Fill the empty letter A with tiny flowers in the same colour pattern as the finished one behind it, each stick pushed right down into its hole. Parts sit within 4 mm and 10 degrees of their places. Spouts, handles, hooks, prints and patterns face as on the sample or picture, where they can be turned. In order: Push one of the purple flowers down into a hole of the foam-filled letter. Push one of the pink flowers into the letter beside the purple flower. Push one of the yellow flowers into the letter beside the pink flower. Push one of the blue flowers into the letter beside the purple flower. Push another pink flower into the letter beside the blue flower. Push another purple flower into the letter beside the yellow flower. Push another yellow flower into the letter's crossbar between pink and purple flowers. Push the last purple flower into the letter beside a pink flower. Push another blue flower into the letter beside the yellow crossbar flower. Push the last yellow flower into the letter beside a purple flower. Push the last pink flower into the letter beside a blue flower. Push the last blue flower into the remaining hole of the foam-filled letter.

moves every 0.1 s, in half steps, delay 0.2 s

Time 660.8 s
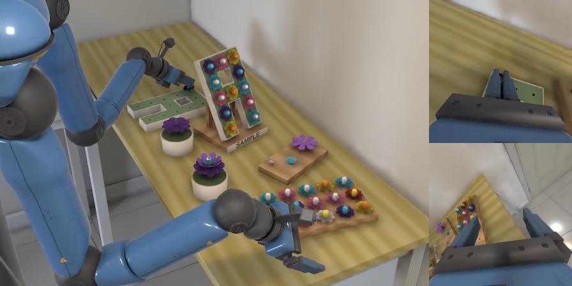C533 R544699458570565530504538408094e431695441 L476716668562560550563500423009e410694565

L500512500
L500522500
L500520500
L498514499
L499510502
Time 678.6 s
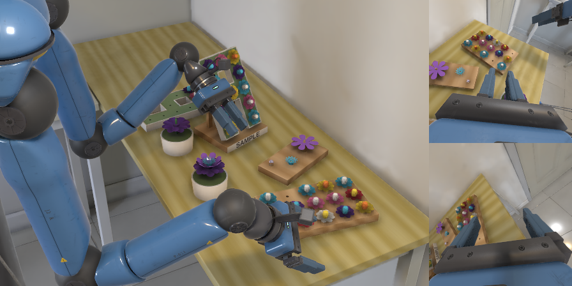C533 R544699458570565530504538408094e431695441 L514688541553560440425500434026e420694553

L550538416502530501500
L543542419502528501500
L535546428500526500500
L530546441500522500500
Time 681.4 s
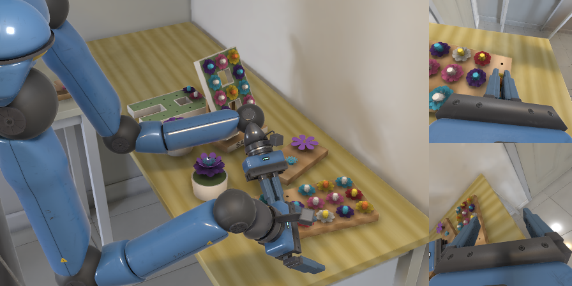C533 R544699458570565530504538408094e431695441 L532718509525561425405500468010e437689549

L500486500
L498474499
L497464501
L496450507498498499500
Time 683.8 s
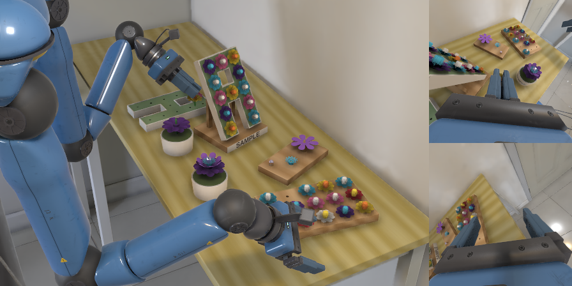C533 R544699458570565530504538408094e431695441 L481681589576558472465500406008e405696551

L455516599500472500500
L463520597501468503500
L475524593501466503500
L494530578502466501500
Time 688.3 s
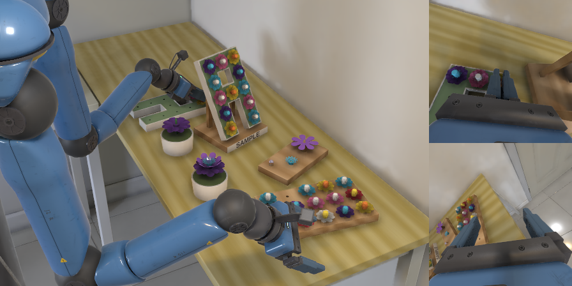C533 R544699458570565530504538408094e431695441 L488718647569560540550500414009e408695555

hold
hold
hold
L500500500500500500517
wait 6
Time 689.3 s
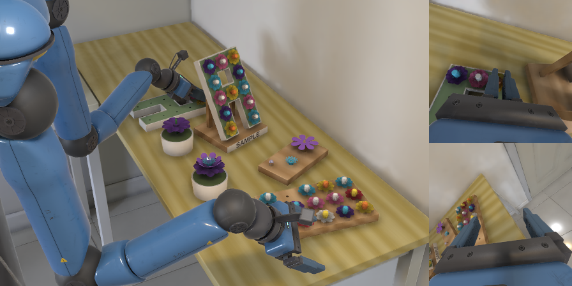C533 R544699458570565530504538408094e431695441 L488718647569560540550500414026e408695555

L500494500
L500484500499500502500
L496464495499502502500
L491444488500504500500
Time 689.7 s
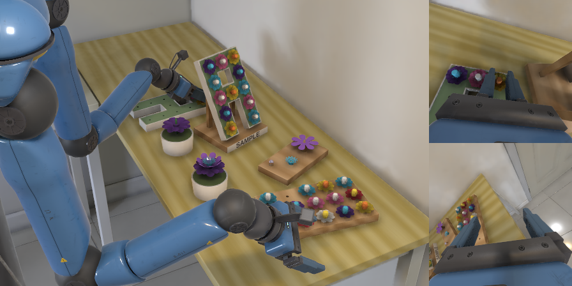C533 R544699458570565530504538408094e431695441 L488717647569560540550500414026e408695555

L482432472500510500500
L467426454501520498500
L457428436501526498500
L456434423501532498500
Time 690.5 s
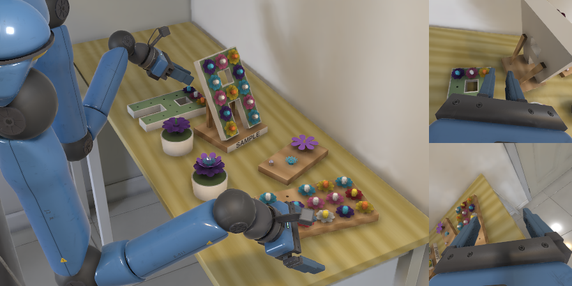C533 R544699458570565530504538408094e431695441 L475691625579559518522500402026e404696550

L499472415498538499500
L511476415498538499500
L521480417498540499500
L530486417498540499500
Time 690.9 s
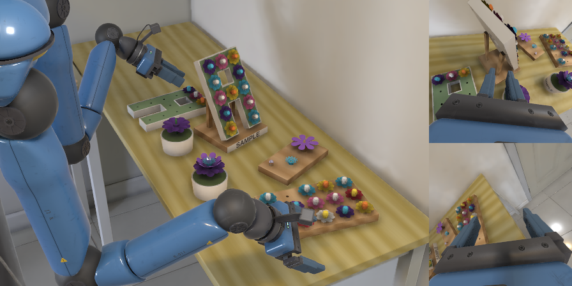C533 R544699458570565530504538408094e431695441 L473684606581559496494501400026e404696548

L539490418500538500500
L545494420500538500500
L551500421498538499500
L557504420498538499500
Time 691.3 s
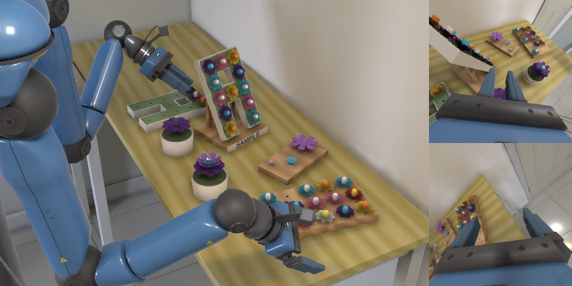C533 R544699458570565530504538408094e431695441 L481681588576559473466501406026e405696550

L561510420500538500500
L565514422500538500500
L567516422499538502500
L567520422500538500500
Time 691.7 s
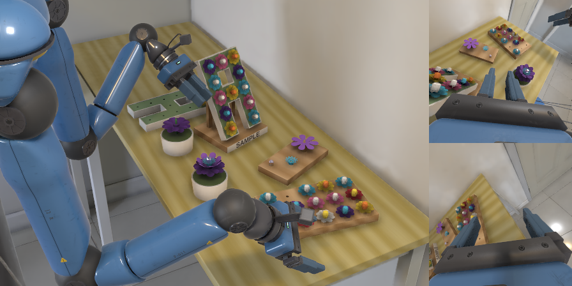C533 R544699458570565530504538408094e431695441 L493682570565559452440500420026e411695554

L566524421500536500500
L566528421502536501500
L562530419502538501500
L559534416500538500500
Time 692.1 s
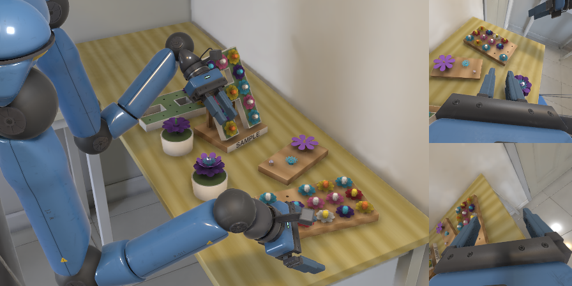C533 R544699458570565530504538408094e431695441 L508687553548560436420500440026e422693557

L556538417500536500500
L551542418502534501500
L541546427503530499500
L532548440501526498500
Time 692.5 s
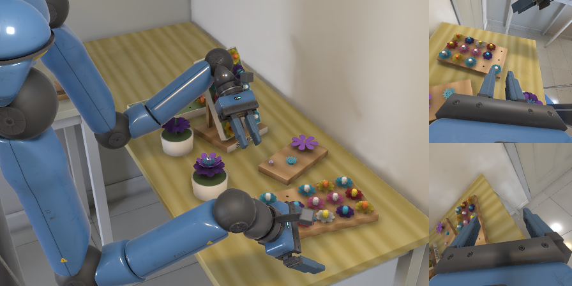C533 R544699458570565530504538408094e431695441 L520695535527560425406499465026e435690556

L523548455500518500500
L515544472502512501500
L508534486
L503522495501502498500
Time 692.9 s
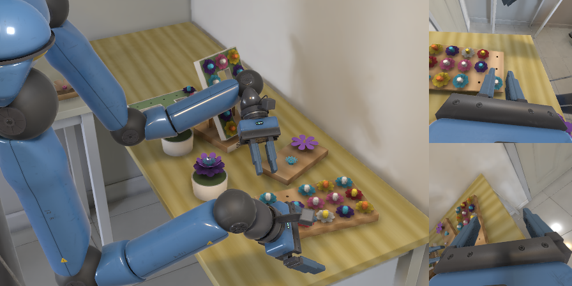C533 R544699458570565530504538408094e431695441 L527706522513561422402499483026e443687554

L499512497
L498504499
hold
hold
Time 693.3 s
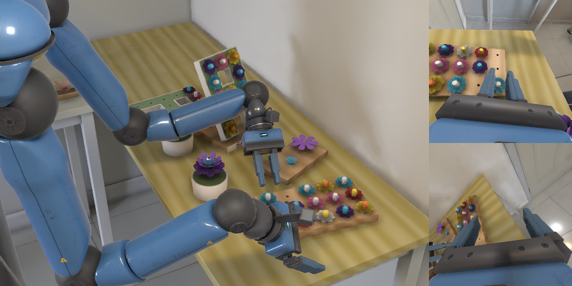C533 R544699458570565530504538408094e431695441 L528710521512562422401500485026e442687554

L500514500
L500526500
L498530499
L500526500
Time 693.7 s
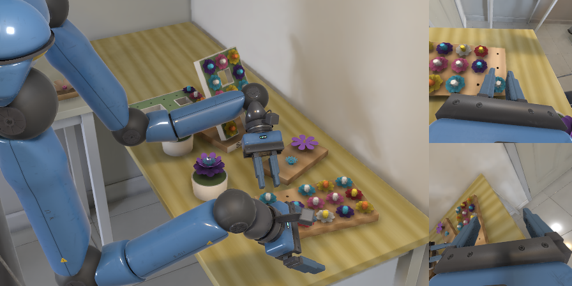C533 R544699458570565530504538408094e431695441 L527713521512562422401500484026e442687554

L500520500
L500512500
L500506500
hold
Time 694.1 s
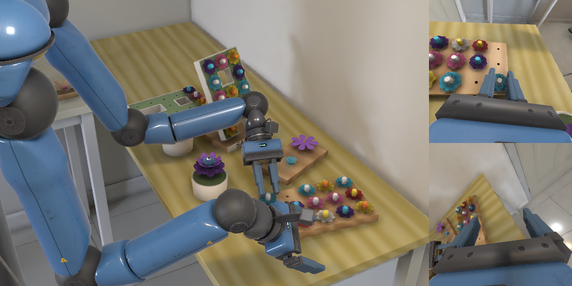C533 R544699458570565530504538408094e431695441 L527718521512562422401500484026e441687554

hold
L500500500500500500483
hold
hold
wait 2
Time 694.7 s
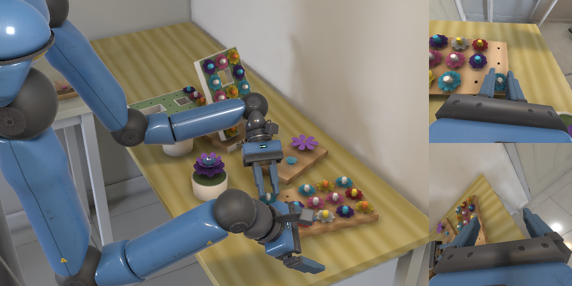C533 R544699458570565530504538408094e431695441 L528718521512562422401500484017e442687554

hold
L500496500
L500490500
L500480500
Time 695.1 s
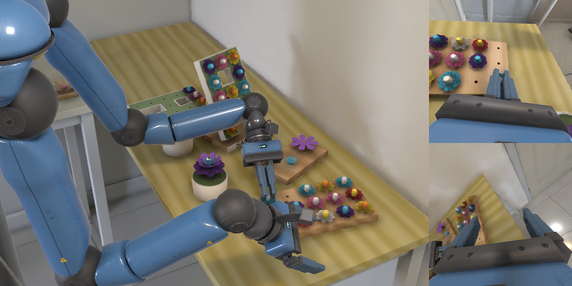C533 R544699458570565530504538408094e431695441 L527718521512562422401500484009e442687554

L500470500
L498458503500498500500
L494444510500496500500
L487436525497490501500
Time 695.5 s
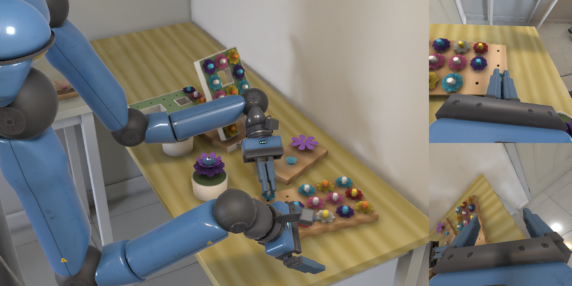C533 R544699458570565530504538408094e431695441 L527713521513562422401500484008e442687554

L477434545497480501500
L467438562498470499500
L458448571498466499500
L454460575497466501500
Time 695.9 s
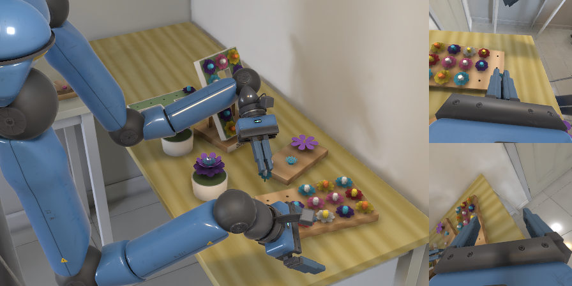C533 R544699458570565530504538408094e431695441 L524699529522561424404500472008e436690556

L453468576497464501500
L451472575500464500500
L447474573500464500500
L445478574498464499500
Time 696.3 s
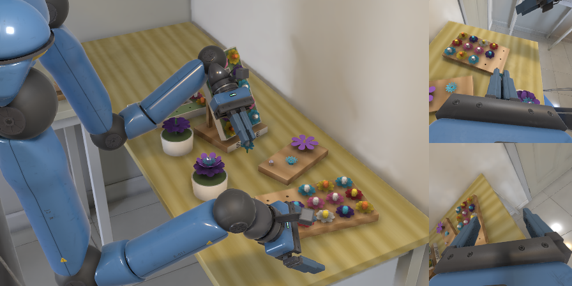C533 R544699458570565530504538408094e431695441 L513690546542560432415500447008e423693557

L443480573500464500500
L443482573500464500500
L443484573500464500500
L442488575500464500500
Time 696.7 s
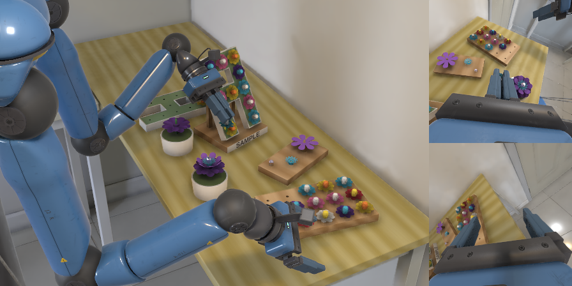C533 R544699458570565530504538408094e431695441 L499684564562559448436500423008e412695554

L442492575500462500500
L445494577500462500500
L450496577500464500500
L450500580500464500500
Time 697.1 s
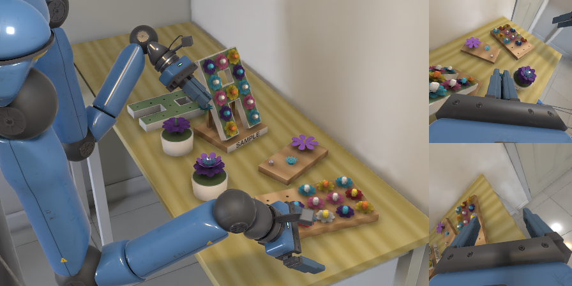C533 R544699458570565530504538408094e431695441 L488682578573559465457500410008e405696549

L454504582501462503500
L460508583501462503500
L462510585500464500500
L464514588500464500500
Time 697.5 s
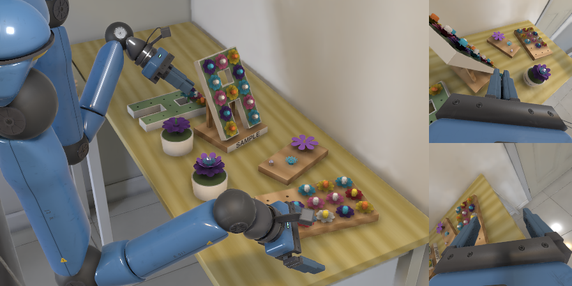C533 R544699458570565530504538408094e431695441 L477682596579559487483500401008e403696547

L466518589502462501500
L469520591502462501500
L471524593501462503500
L474528592501462503500
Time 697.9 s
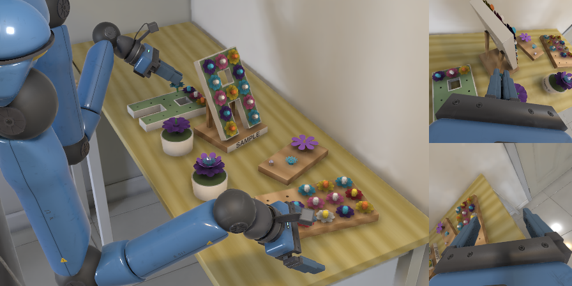C533 R544699458570565530504538408094e431695441 L469685615580559509511500401008e404696547

L475530593501464503500
L477532594499464502500
L480534593500462500500
L482536585502466501500
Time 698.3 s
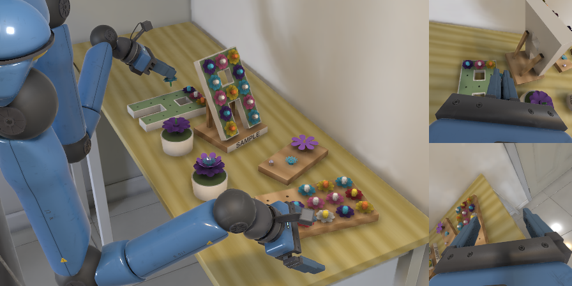C533 R544699458570565530504538408094e431695441 L464690635574560530538500407008e405696551

L484532575501470503500
L488528561501474503500
L491524549501480503500
L494518536500486500500
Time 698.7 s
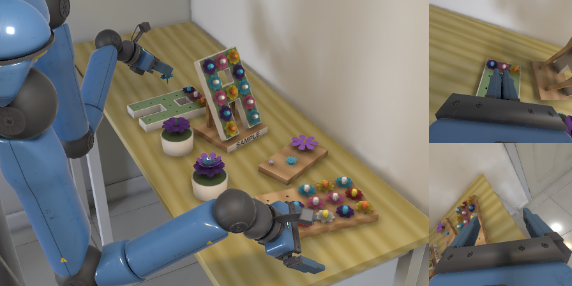C533 R544699458570565530504538408094e431695441 L460697653564561547559500419008e405695555

L498512522500492500500
L498508511
L498504503500498500500
hold
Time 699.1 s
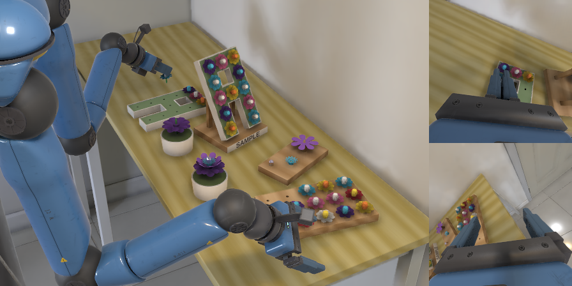C533 R544699458570565530504538408094e431695441 L459701660559561552566500425008e406695557

hold
hold
L520506505
L538512512
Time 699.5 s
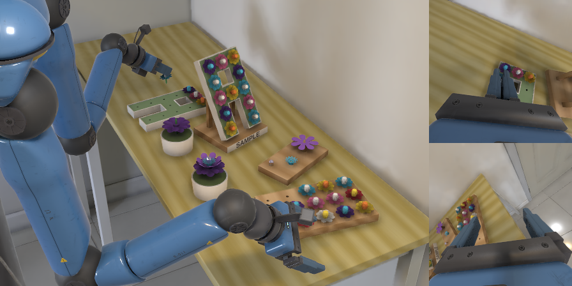C533 R544699458570565530504538408094e431695441 L459701660559561553567500425008e406695557

L534524509
L524534508
L512538503
L503538499
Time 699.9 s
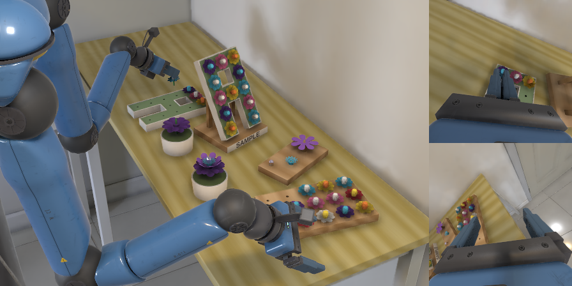C533 R544699459570565530504538408094e431695441 L466707662559561552567500425008e407695559

L498534499
L498526499
L500526500
L500526500
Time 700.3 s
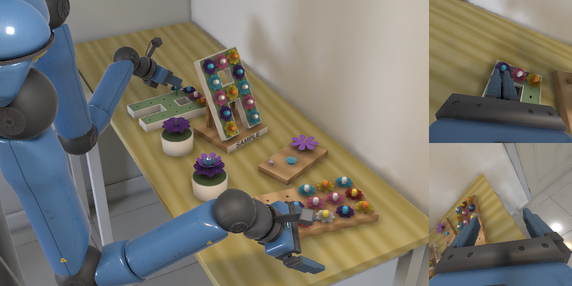C533 R544699458570565530504538408094e431695441 L466714662559561553567500425008e407695557

L500524500
L500522500
L500516500
L500518500
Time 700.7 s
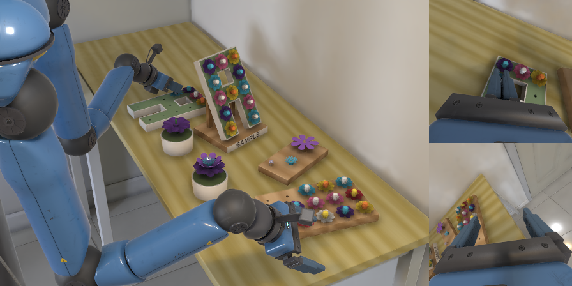C533 R544699458570565530504538408094e431695441 L466718662559560553567500425008e406695556

L500512500
L500506500
hold
L500504500
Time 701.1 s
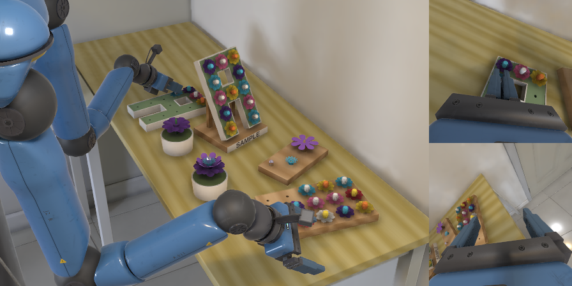C533 R544699458570565530504538408094e431695441 L466718662559560553567500425008e406695556

hold
L499504502499500502500
L500500500500500500500
hold
hold
